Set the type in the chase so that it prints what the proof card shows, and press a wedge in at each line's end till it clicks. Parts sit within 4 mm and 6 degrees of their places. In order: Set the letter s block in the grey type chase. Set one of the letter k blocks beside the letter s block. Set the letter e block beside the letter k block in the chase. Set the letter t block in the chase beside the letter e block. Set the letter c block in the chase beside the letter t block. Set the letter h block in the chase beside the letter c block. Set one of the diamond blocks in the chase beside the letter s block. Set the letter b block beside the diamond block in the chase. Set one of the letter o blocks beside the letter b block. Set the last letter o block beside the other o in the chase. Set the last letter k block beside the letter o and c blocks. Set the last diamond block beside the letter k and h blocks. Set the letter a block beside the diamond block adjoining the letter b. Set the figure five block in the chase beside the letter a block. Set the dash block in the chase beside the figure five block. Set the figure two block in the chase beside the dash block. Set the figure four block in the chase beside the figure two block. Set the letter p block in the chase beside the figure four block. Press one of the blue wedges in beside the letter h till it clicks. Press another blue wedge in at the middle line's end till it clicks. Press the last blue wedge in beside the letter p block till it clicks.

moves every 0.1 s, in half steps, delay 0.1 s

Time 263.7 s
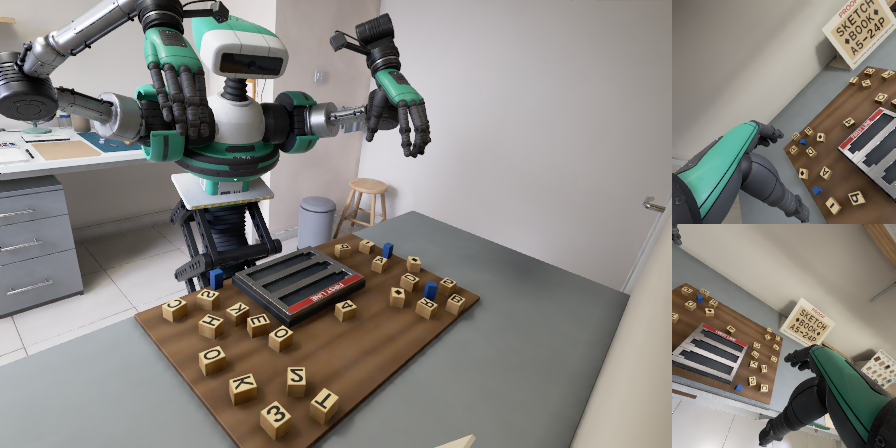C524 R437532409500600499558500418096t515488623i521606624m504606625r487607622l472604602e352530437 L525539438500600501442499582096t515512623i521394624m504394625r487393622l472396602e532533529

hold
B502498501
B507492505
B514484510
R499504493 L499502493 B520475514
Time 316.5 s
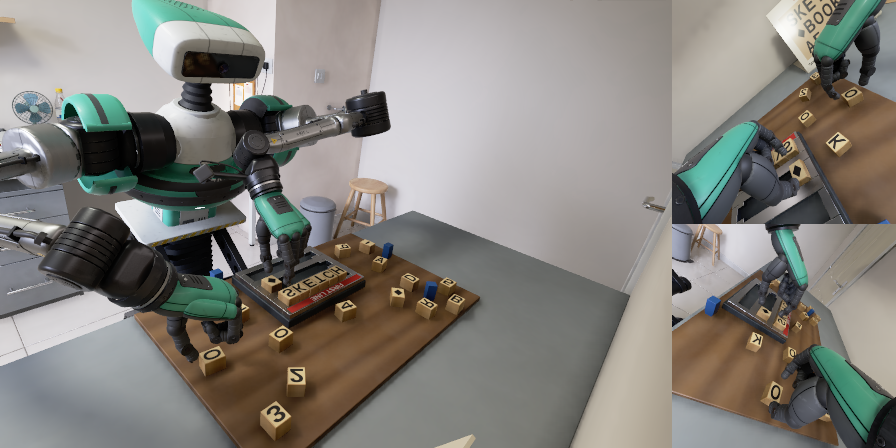C524 R461595353507600505579491561023t515521625i515574626m507544574r490540566l479539560e364554364 L482591397504600494434507575023t515480624i515427626m506457569r490458560l478461555e519531483

L615492510497556492500t500499500m500500505r500500504l500500504e551522620
L628496511496564489500m500500502r500500502e541528622
L632498511497566488500m500500502r500500502
L628500511497564488500
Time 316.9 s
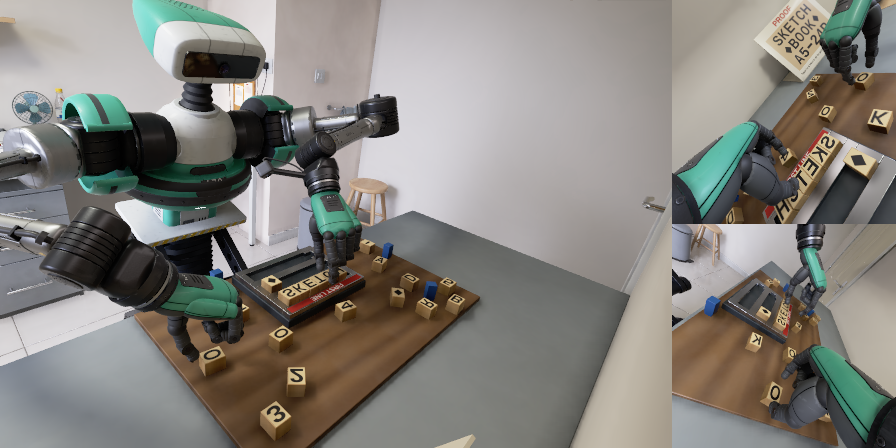C524 R461595354507600505579491561023t515521625i515574626m507544574r490540566l479539560e364554364 L507590398508599490471512595023t515480624i515426626m506457573r490459564l478461559e527536506

L623500512498560488500r500500502l501500501
L618500509498556488500r500501501
L612498507497556486500r500501501
L614498508497556486500e507554499
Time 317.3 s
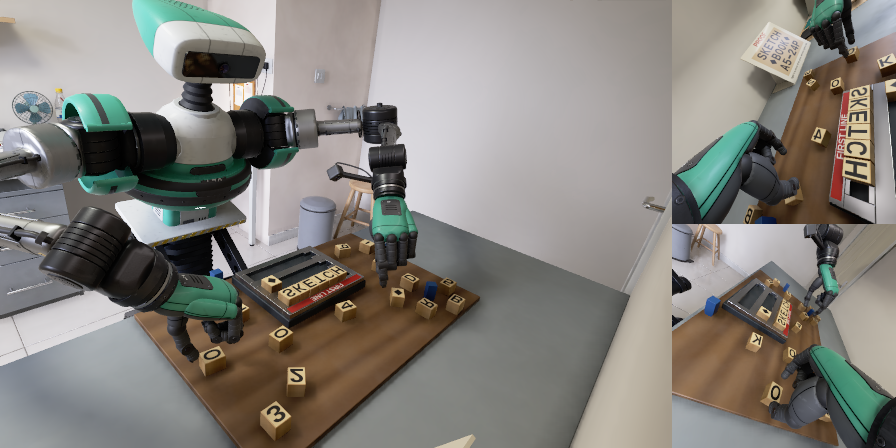C524 R461595354507600505579491561023t515521625i515574626m507544574r490540566l479539560e364554364 L531590400511598485512514598023t515479624i515426626m506457574r490460566l479461560e529543514

L616498509500558485500e506564472
L611510511502556486500
L601520509500552485500
L582528507499542487500
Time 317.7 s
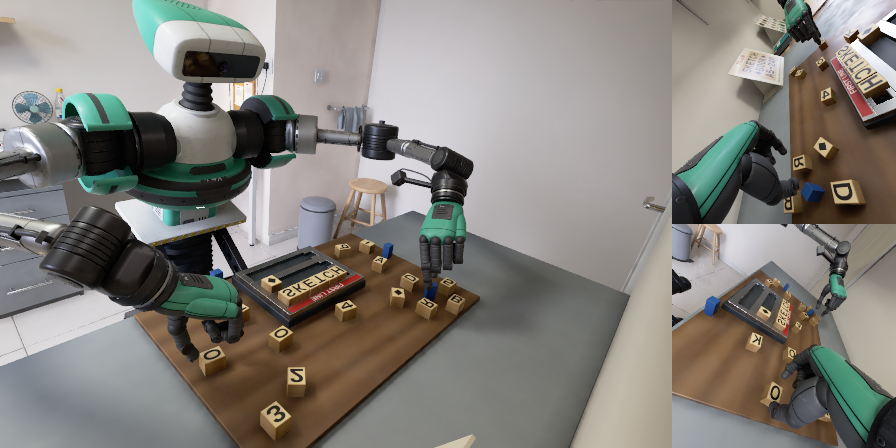C524 R461595354507600505579491561023t515521625i515574626m507544574r490540566l479539560e364554364 L553591401513597480549511587023t515479624i515426626m506457574r490460566l479461560e529553507

L559530506500530489500
L533522503501516492500
L519512502502508496500
hold
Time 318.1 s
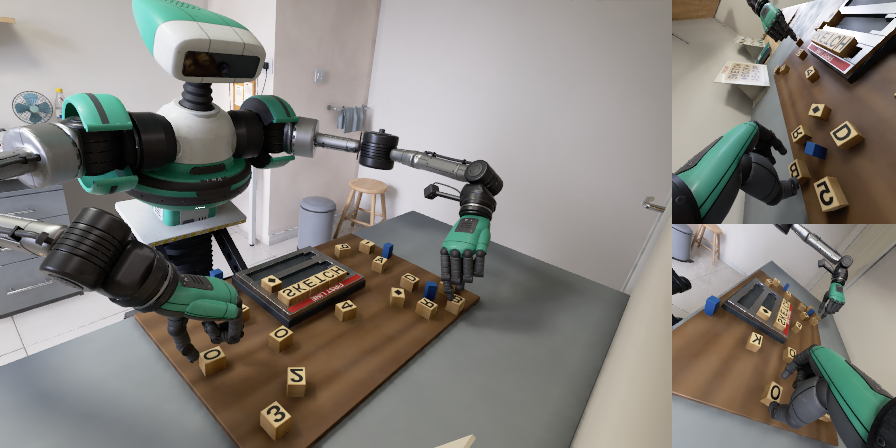C524 R461595354507600505579491561023t515521625i515574626m507544574r490540566l479539560e364554364 L562596402515596478561508578023t515479624i515426626m506457574r490460566l479461560e528556499

hold
L500500500
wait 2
L501508503499502497500
L501516503499504497500
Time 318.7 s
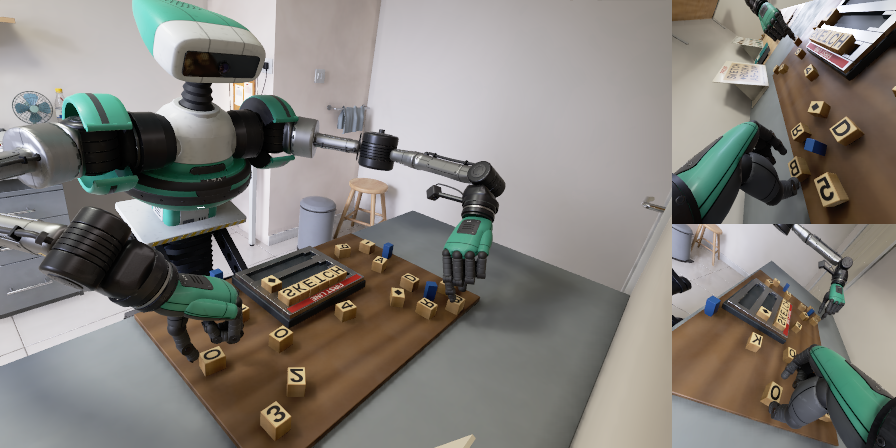C524 R461595354507600505579491561023t515521625i515574626m507544574r490540566l479539560e364554364 L562596402515597479562508578023t515479624i515426626m506457574r490460566l479461560e528556499

L501520503
L500516500t500497500i500504500
L500512500t500495500i500507500
L500508500
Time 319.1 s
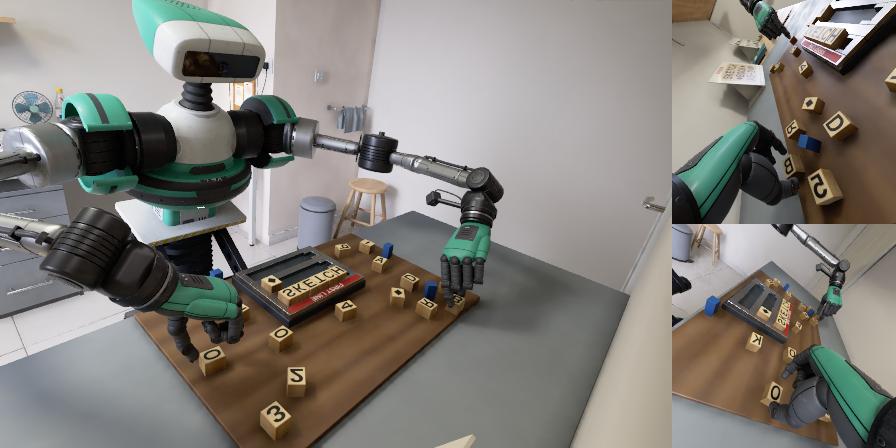C524 R461595354507600505579491561023t515521625i515574626m507544574r490540566l479539560e364554364 L563600402515596478563508577020t515478624i515428626m506457574r490460566l479461560e528558499

Lt499496500i500507500
Lt499496500i500502499
Lt500497499i501506498
L500498500t502490498i502512497m500500497r500500498l500500498
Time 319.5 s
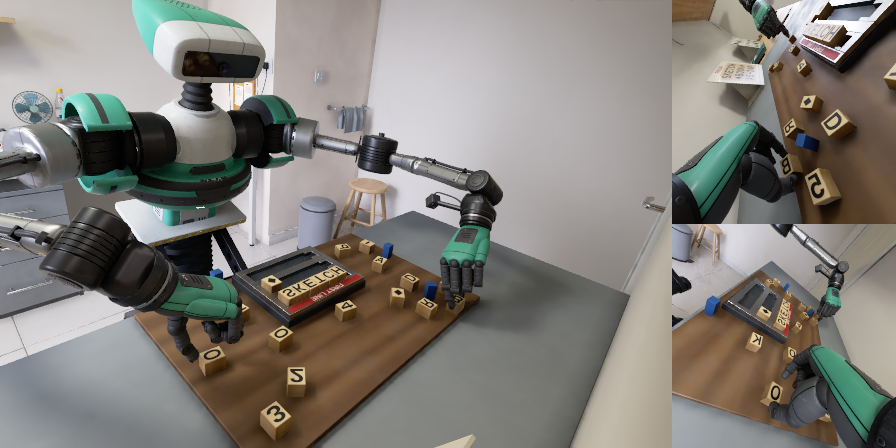C524 R461595354507600505579491561023t515521625i515574626m507544574r490540566l479539560e364554364 L563601402516596478563508577015t515475625i515433626m506457574r490460566l479461560e528558499

L500484500t502484495i502518495r500500497
L497468501t502483495i502517495m500500497r500500497l501500497
L480446500500492500500t501482495m500500497r500500497
L461436500500480500500i503517495m500500497r500500497l501500497e509468545
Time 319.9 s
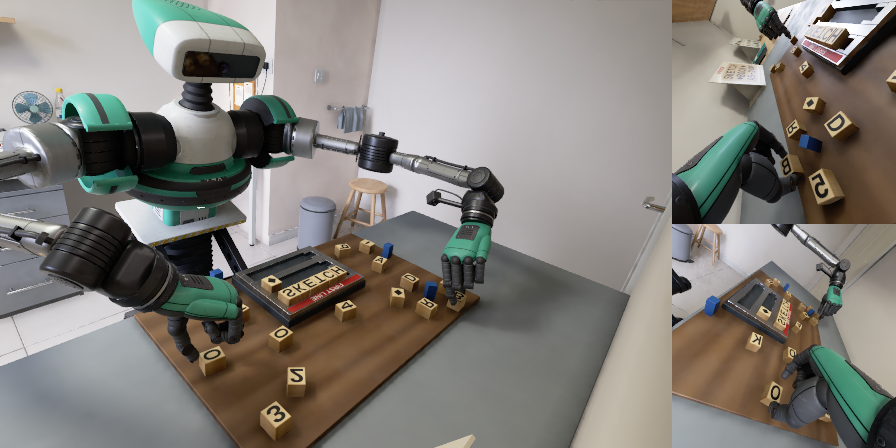C524 R461595354507600505579491561023t515521625i515574626m507544574r490540566l479539560e364554364 L562597402515596478563508577013t516474624i515435625m507457571r490460563l479461557e528556500

L430440500502464501500m500500497r500500497e509462565
L407456499501452503500m500500497r500500497l500500498e505462570
L390472498498444504500m500500497r500499497l500500498e501460559
L383486498496442505500
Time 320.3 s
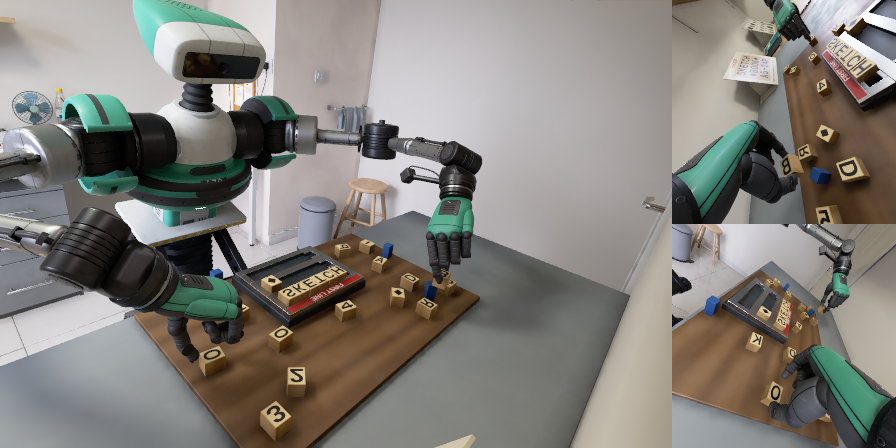C524 R461595354507600505579491561023t515521625i515574626m507544574r490540566l479539560e364554364 L548586402520596483540507591014t515474624i516435625m507457567r490460559l479461554e530548513

L382496497496440505500m500500497r500499498l500499498
L382498497497440503500e498482490
L380500496497438501500e498486464
L374498494494434499500t502482495m500499499r499499499l500499499e494484432
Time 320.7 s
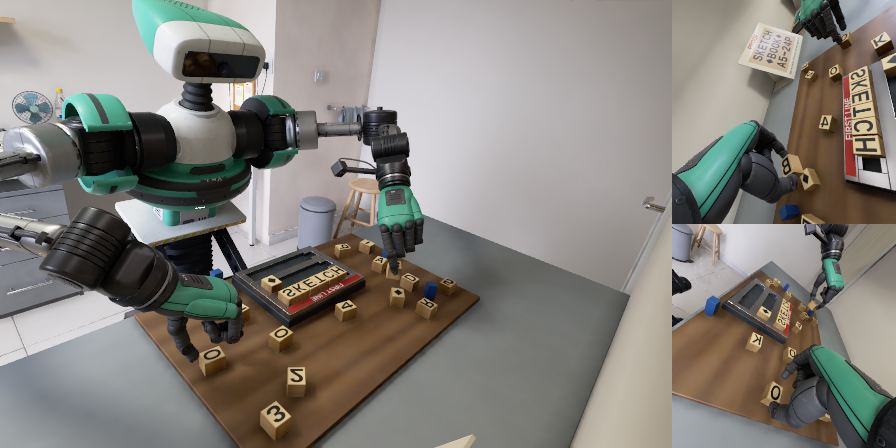C524 R461595354507600505579491561023t515521625i515574626m507544574r490540566l479539560e364554364 L524586402524597491500510600014t515474624i516435625m507456564r491459557l479460552e529543512

L370496494493432497500e484474400
L367498495492430494500e470470372
L373502496492434494500m500499499r500498499l500499499e450458359
L389510496492442494500e437464364
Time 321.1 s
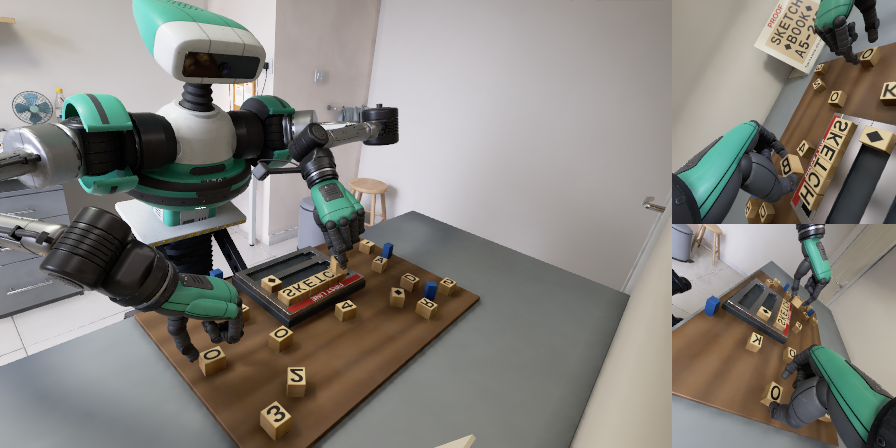C524 R461595354507600505579491561023t515521625i515574626m507544574r490540566l479539560e364554364 L498585402529596498455515588014t515474624i516435625m507456563r490458556l478459551e523537490

L409516498496452494500e437482384
L435518498498466495500e449496415
L459516500499478497500
L480510500498488499500
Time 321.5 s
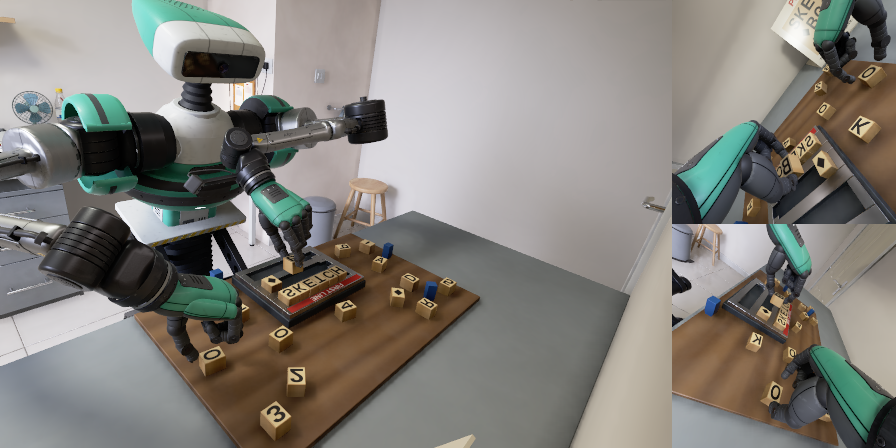C524 R461595354507600505579491561023t515521625i515574626m507544574r490540566l479539560e364555363 L482588401533594503432521571014t515474624i515435625m507455562r490457556l478458551e513535472

L491504501500494500500
hold
hold
hold
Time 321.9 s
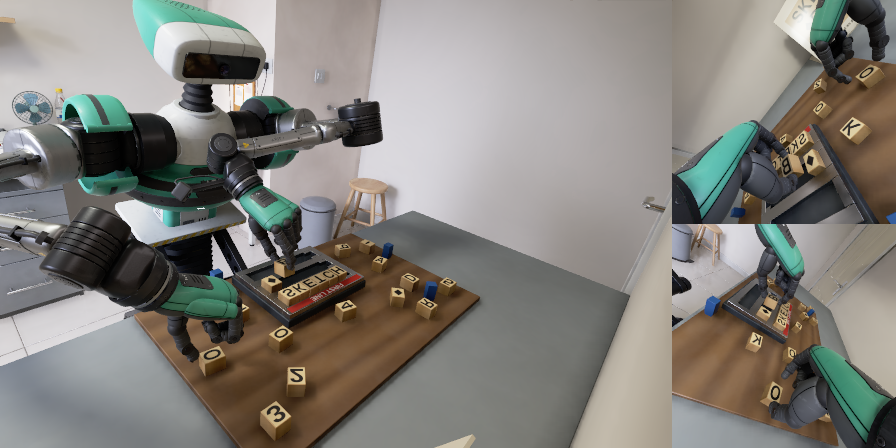C524 R461595354507600505579491561023t515521625i515574626m507544574r490540566l479539560e364555363 L480589401533594504430521568014t515474624i515435625m507455562r490457556l478458551e512536470

R498508499 L501510498503498499500e492498492
R498516499497502501500 L501520498504494500500e490496489
R498520499 L499524497e488494488
R497518501t500503500i500496500 L499522497502498501500e493492495
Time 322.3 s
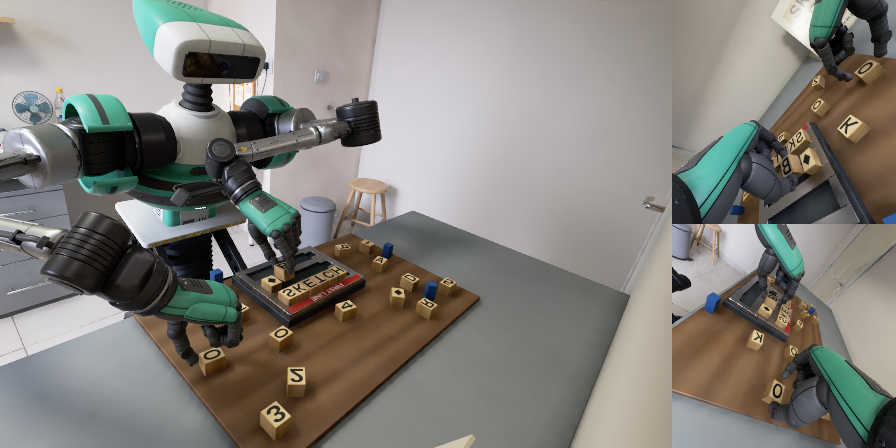C524 R461598353507600504579492560023t515521625i515574626m507544574r490540566l479539560e364555364 L480592401533594507428520566014t515474624i515435625m507455562r490457556l478458551e510535469

R499514502t500506500i500494500 L495514502e495496496
R502506501i500494500 L493506506e495500496
R499504502t500505500i500494500 L495506502505500504500e501506498
Rt500501500i500498500 L500508496509500510500e504506502
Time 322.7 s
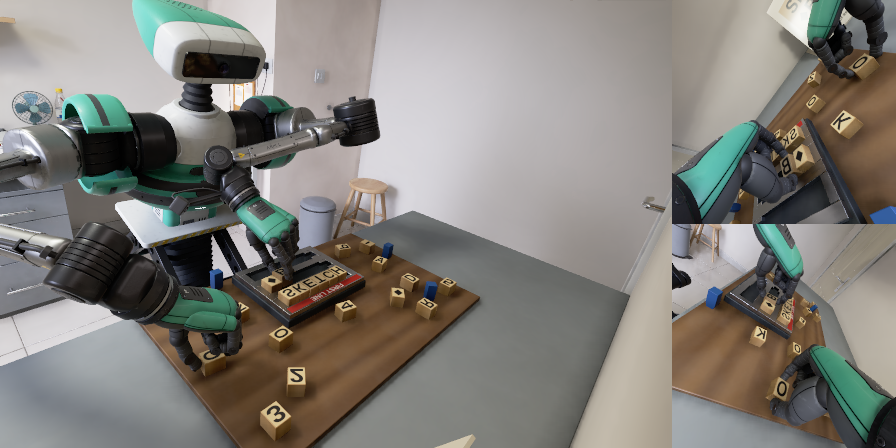C524 R461600353507600504579492560016t515525625i515568626m507544574r490540566l479539560e364555364 L479595401532594508428519566014t515474624i515435625m507455562r490457556l478458551e510535468

Rt500507498i501492498m500500499r500500499l500500499 L501510492513500514500
R500498500t501513496i502486496m500500497r500500497l500500497 L504508491513500514500t502487497i501513496
Rt501518495i502483495 L502504496509500510500t501496499i501504499
Rm500500497r500500497l501500497 Lt501500500i500499500
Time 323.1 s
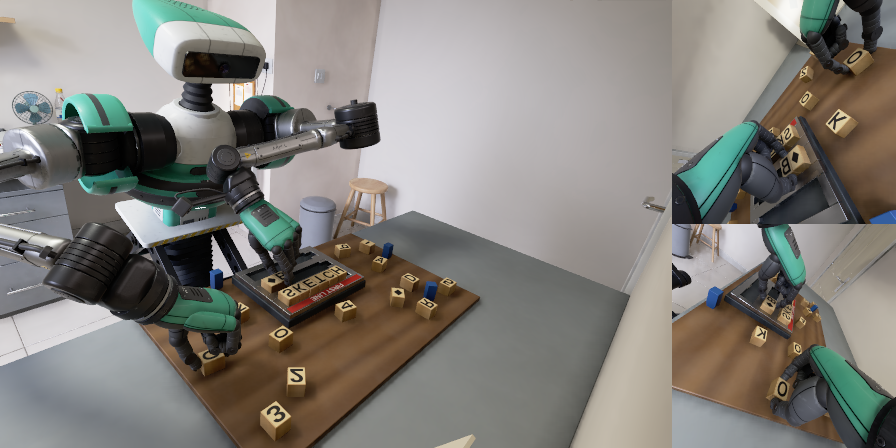C524 R461600353507600504579492560014t515527624i515566625m507544572r490540564l479539557e363555364 L480596400523596516426506567015t515474624i515434626m507455562r490457556l478458551e510536468

Rt501518495i503483495m500500497r500500497l501501497 Lt501501500i501499500
Rm500500497r500500497 L500500500500500500500t500502500i500499500
Rm500500497r500500497l500500498 Lt500503500i500499500
Rm500500497r500500497l500500498 Lt501504500i500498500
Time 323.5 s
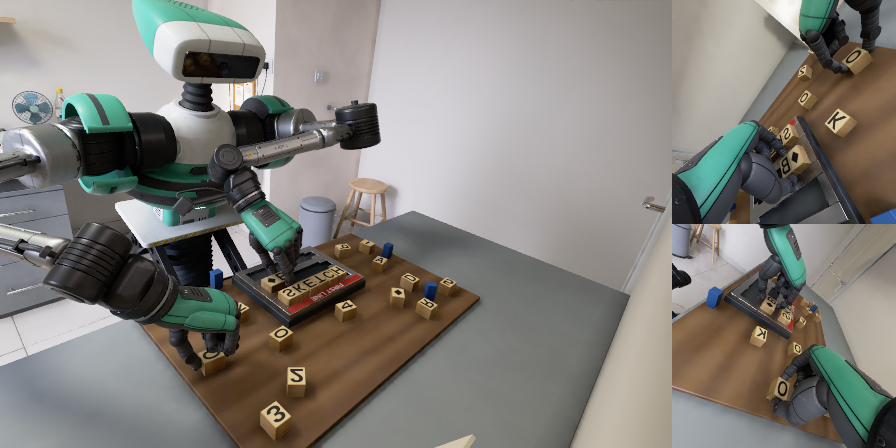C524 R461600353507600504579492560014t515527624i515566625m507544568r490540560l479540554e363556364 L480596400523596517426506567018t515476624i515431626m507455562r490457556l478458551e511537468

hold
Rt502517495m500500497r500501498l500501498 Lt501503500
L499492502
R502498501500502500500 L499480502t501503501i500499500
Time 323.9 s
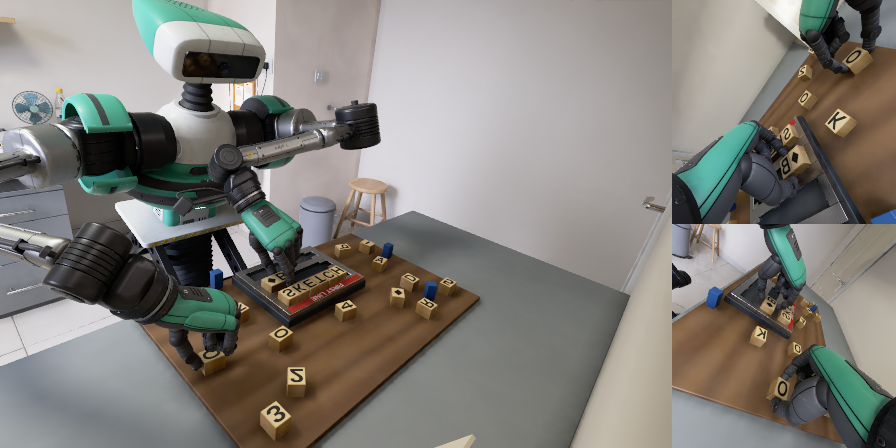C524 R461600353507600504579492560013t515527624i515566625m507544564r490541558l479540552e363556364 L480596400523596517426506567021t515479624i515430626m507455562r490457556l478458551e511536468

R507486514501512498500m500501498r499501499l500501499 L512464503501506503500i500497500m500501505r500502504l500502504
R513472532498524499500 L531454505500512504500t500500501m500502507l500501503
R523452558496544498500 L555456508501522509500m500501508r500502507l501502506
R532440581494560498500r500501499 L575464513502530512500m499500506r500500504l501500503
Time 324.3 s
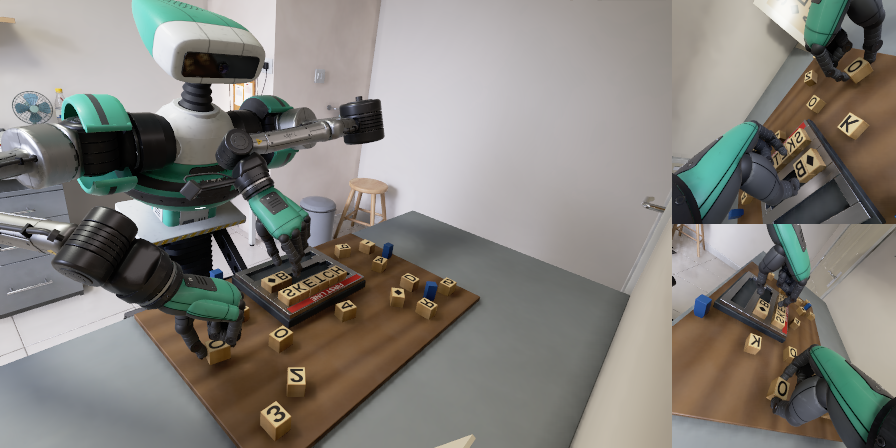C524 R464595359508600501588492546014t515527624i515566625m507545563r490542557l478541551e360554365 L485588401521597515432503573023t516480625i515427626m507457569r490459560l478460554e515534475

R538444595495568496500 L585478515501536513500m499500505r500500504l500500503e555510600
R538458595498570495500 L585488515498536514500r500500502l500500502e548516601
R537470592499570493500 L584494512498536514500r500500502e540524595
R537482590499570491500 L584498512499536513500r500500502e530526587
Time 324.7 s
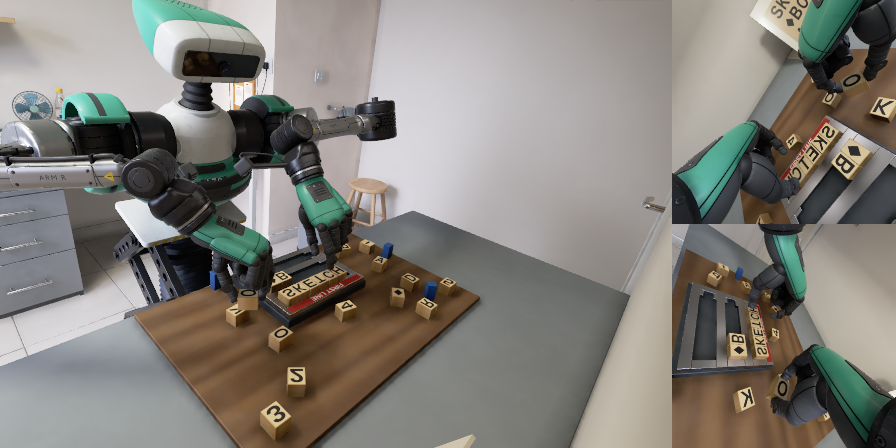C524 R471586378510599495600490501014t515527624i515566625m507545563r490542556l478541551e360549365 L502585403514598511452497588023t516480625i515426626m506457574r490459564l478460558e525537495

R539488591500572489500 L586496513497536512500l500500501
R539496591499572487500 L591496515497538512500r500501501
R537504590499570487500 L602500516496542514500
R536512583499564487500 L607500515496546515500l501501501
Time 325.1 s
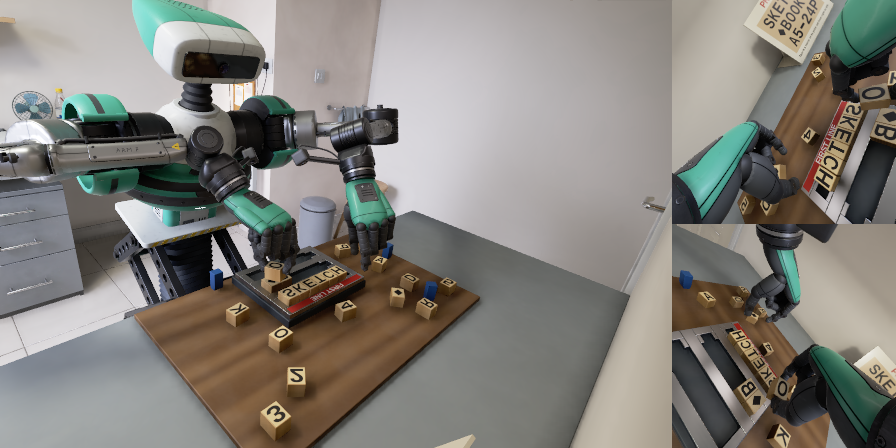C524 R479585396514598489587482455014t515527624i515566625m507545563r490542556l478541551e381544363 L520585406508600506478496597023t516480625i515426626m506457574r490460566l478460559e529543509

R530516563500550489500 L600500515494544513500
R519516543501534494500 L582498511493536510500
R508512521502520496500 L560498508495526507500
R502506510 L537498505497518503500
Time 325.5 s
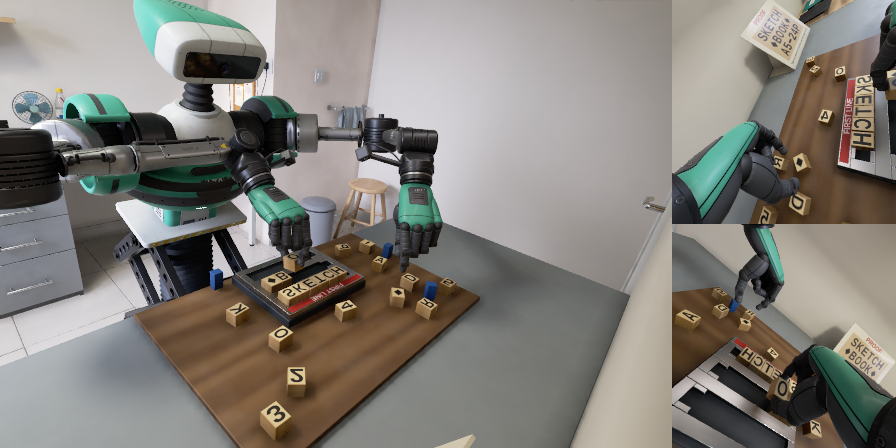C524 R484588405517597485571478434014t515527624i515566625m507545563r490542556l478541551e400543366 L537585408500600501503499600023t516480625i515426626m506457574r490460566l479461560e530549514

R499502502 L518500503497510501500
R499500502499500502500 L508498501500506500500
L504500502500502500500
L500500500
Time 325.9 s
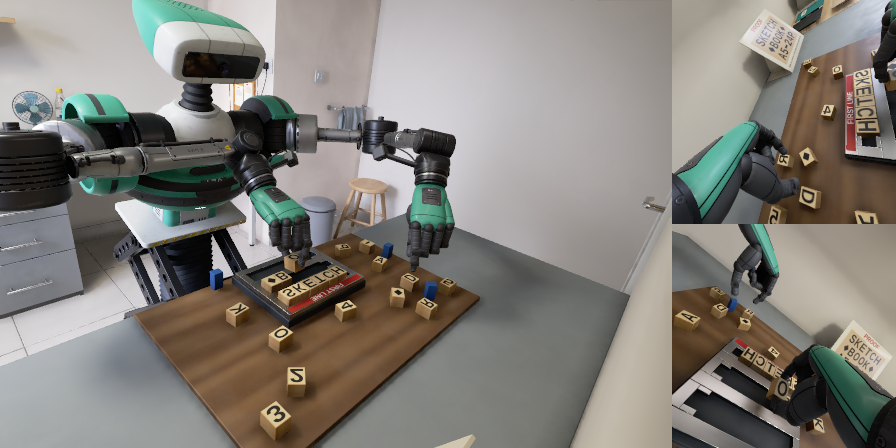C524 R484588406516597485571478433014t515527624i515566625m507545563r490542556l478541551e401543366 L540585408500600500509500600023t516480625i515426626m506457574r490460566l479461560e530550513

hold
hold
R500512500497504503500
R502522501493506506500e523496508
R502526501
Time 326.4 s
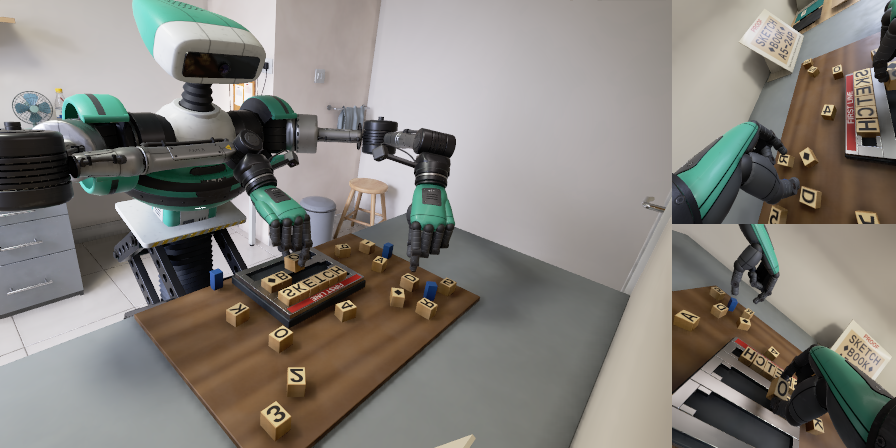C524 R484590406515597483570478432014t515527624i515566625m507545563r490542556l478541551e404543367 L540585408500600500509500600023t516480625i515426626m506457574r490460566l479461560e530550513

R499522502
R494516504
R491508505499500502500
R495506502504500506500
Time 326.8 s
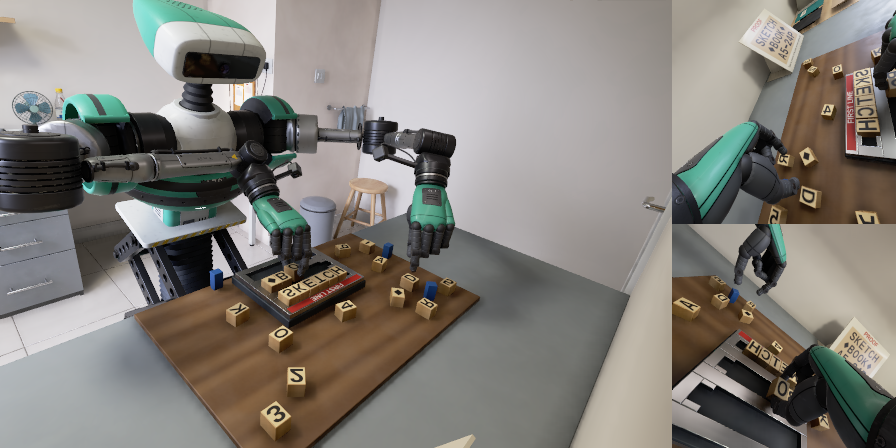C524 R483594406513597481570478432014t515527624i515566625m507545563r490542556l478541551e405544367 L540585408500600500509500600023t516480625i515426626m506457574r490460566l479461560e530550513

R499508497509500510500
R501510492513500514500t503516496r500501499
R502508490515500515500t502512497i501486496
R501508494t500504499i500495499r499500500
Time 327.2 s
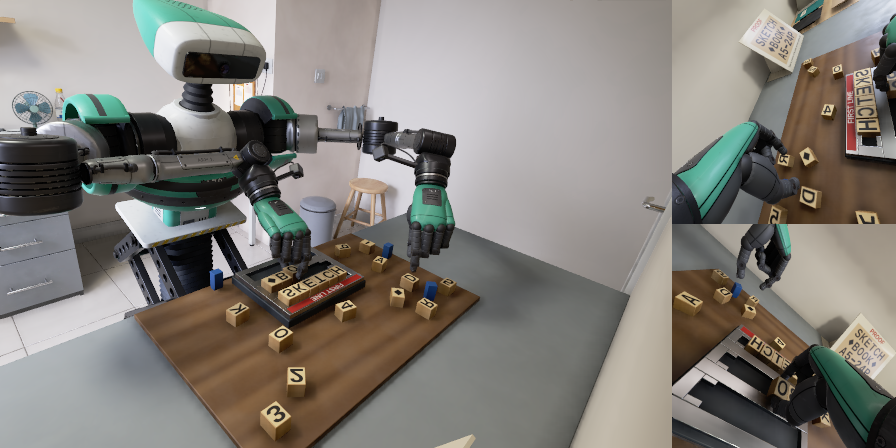C524 R483595405506599488571487431014t516528624i515567626m507545563r490543556l478541551e404545367 L540585408500600500509500600023t516480625i515426626m506457574r490460566l479461560e530550513

Rt499500500i500501500r500499500
Rt499499500i501501500
R498504499t499498500i501501500
Rt499496500i501501500
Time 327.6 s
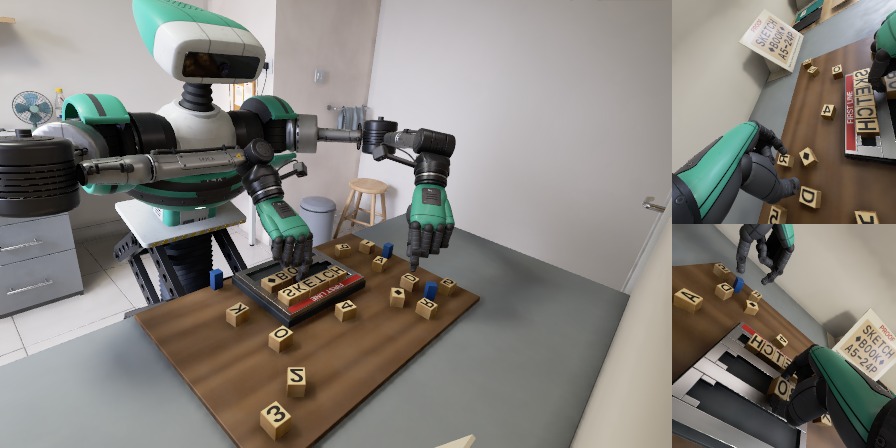C524 R483595405503600491571491430015t517527624i515570626m507545563r490542556l478541551e404546366 L540585409500600500509500600023t516480625i515426626m506457574r490460566l479461560e530550513

Ri500502500
Rt499495501
Rt498495501
Rt498494501
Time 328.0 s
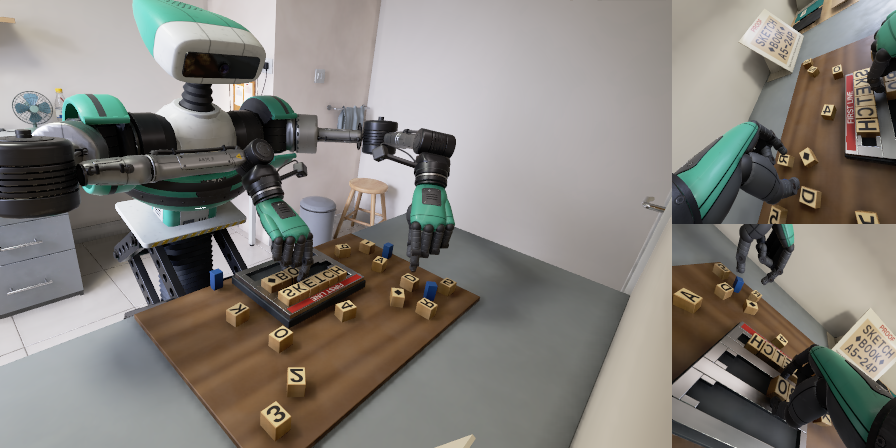C524 R483595405503600491571491430017t517527623i516572626m507545563r490542556l478541551e404546366 L540585408500600500509500600023t516480625i515426626m506457574r490460566l479461560e530550513

R497496501t498493501
R498486499t498492501
R499474491500510500500t498492501i500502500m500499505r500500503l501498502
R501468478502524501500t500499500m500498507r500499504l500498505e505480504
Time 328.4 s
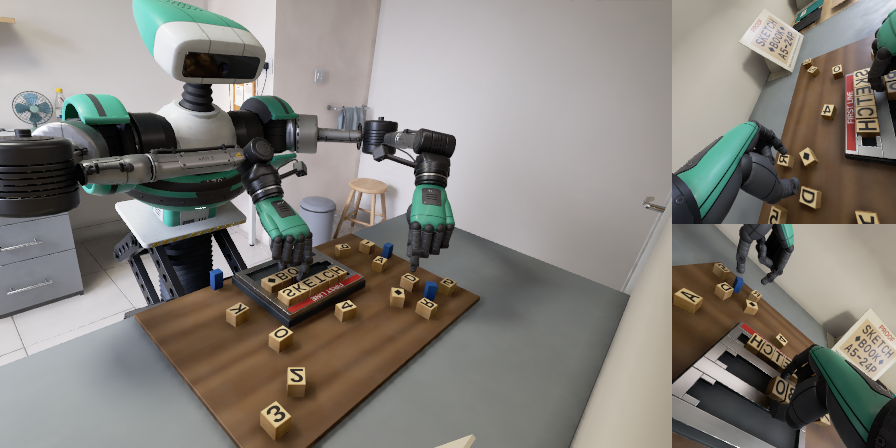C524 R483594405503599491571491430024t515520624i515572626m507545563r490542556l478541551e404545367 L540585408500600500509500600023t516480625i515426626m506457574r490460566l479461560e530550513

R502474460503546499500m499499508r500498507l500499504e514482508
R501484442503566499500m499500506l500500503e521482511
R503492427501582498500m500500504r500499504l500501503e527462518
R502496418501590498500t500501500e529438528
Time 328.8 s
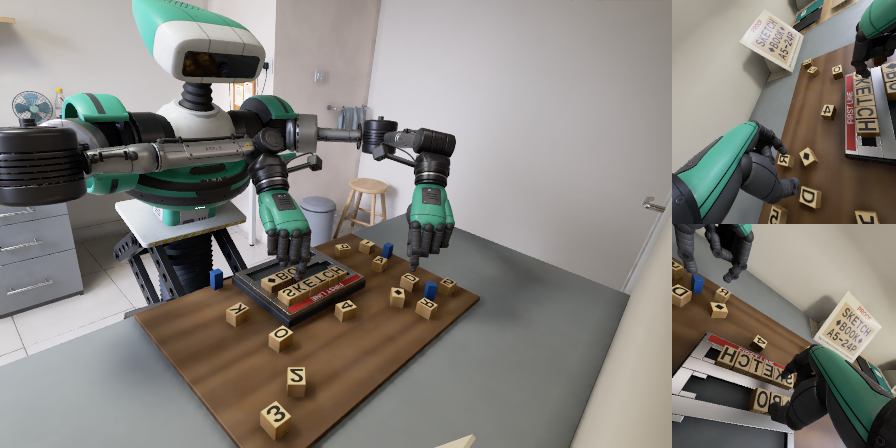C524 R483589396501600492541493409025t515519624i515574626m506543572r490540563l478540556e407540369 L540585408500600500509500600023t516480625i515426626m506457574r490460566l479461560e530550513

R503496412499596497500m500500502r500500502l500500502e534428537
R503498412499598497500e537432544 Le499498502
R502506420497588497500e543446547
R501516431496576498500r500500501l501500501e540470539
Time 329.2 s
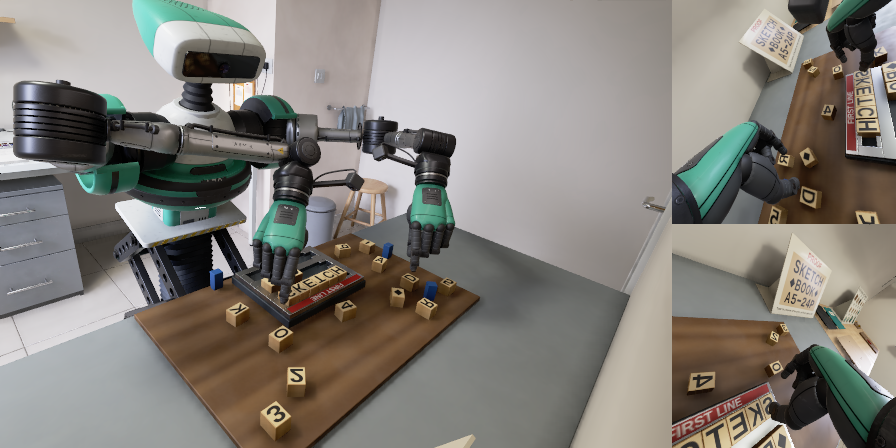C524 R484589378498600493476493403024t515520624i515574626m506543574r490540565l478540558e414527377 L540585408500600500509500600023t516480625i515426626m506457574r490460566l479461560e530550513

R501524446498558499500e534502521
R502526464498540499500e527518509
R500522480498522499500l500499501
R499510491498510499500
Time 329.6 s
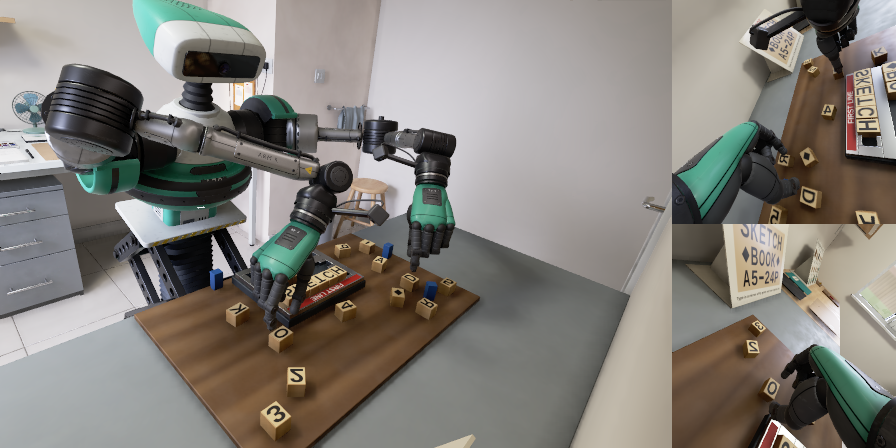C524 R484594368496600493442492419024t515520624i516574626m506543574r490540566l479540559e420528380 L540585408500600500509500600023t516480625i515426626m506457574r490460566l479461560e530549513

R499506497500504500500
hold
hold
hold
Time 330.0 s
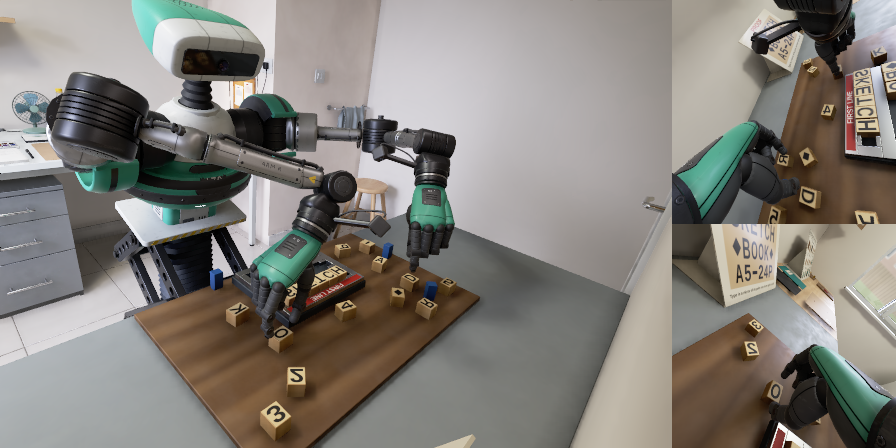C524 R484595367496600493440492421024t515520624i515574626m506543574r490540566l479539560e420529380 L540585408500600500509500600023t516480625i515426626m506457574r490460566l479461560e530549513

hold
hold
R500506500
R498514499
R498518499
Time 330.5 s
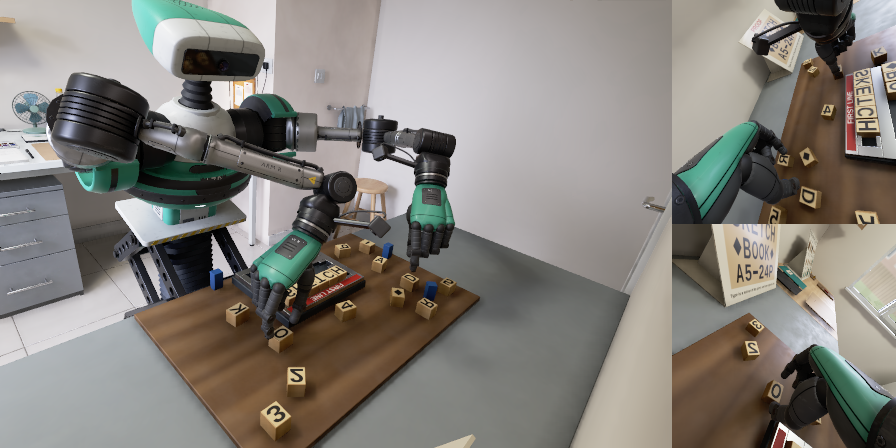C524 R484596367496600493440492420024t515520624i516574626m506543574r490540566l479539560e421530380 L540585408500600500509500600023t516480625i515426626m506457574r490460566l479461560e530549513

R500516500t500502500i499496499
R500512500t500505500i499494499
R500508500i500494500
Rt500504500i500496500
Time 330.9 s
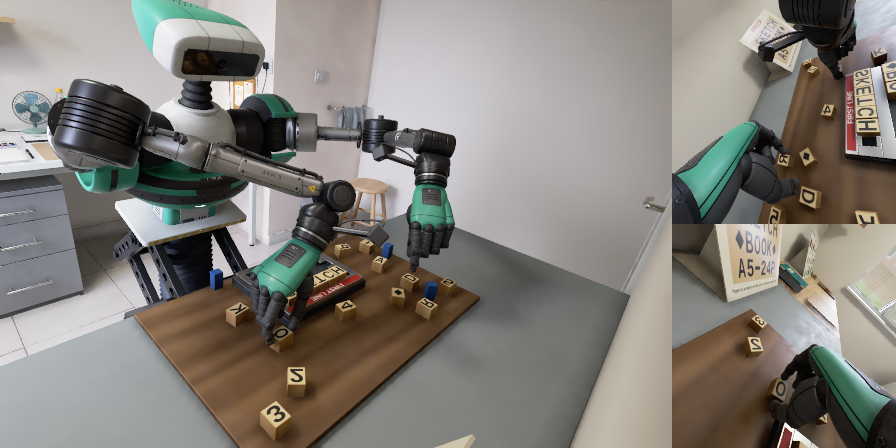C524 R484599367496600493440492420018t515524624i515569625m506543574r490540566l479539560e421531379 L540585408500600500509500600023t516480625i515426626m506457574r490460566l479461560e530549513

Rt500504500i500495500
Rt500504500i500497500
R500498500t501505499i501494499m500500499r500500499l500500499
R500486500t501511497i502488497m500500497r500500497l501500497
R499472502501498498500t501516495i502482494
